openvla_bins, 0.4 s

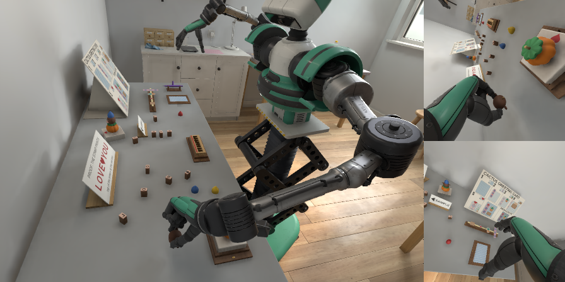R -101 -439 1121, -11 84 54, -99 -9 -7, 96, tips 15 -12 123, 21 106 124, 4 106 125, -13 107 122, -28 104 102. L -88 216 542, -59 74 32, 25 55 -80, 13, tips 15 -27 124, 15 -66 125, 6 -44 64, -10 -42 58, -21 -41 52. Base. Camera 550, 10 -84 -54

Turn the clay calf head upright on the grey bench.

128 128 128 128 128 128 255 128 128 128 128 128 128 128 128 128 128 128 128 128 128 128 124 131 128 147 106 77 0 128 128 128 128 128 128 128 128 128 128 128 128 128 128 128 128 128 128
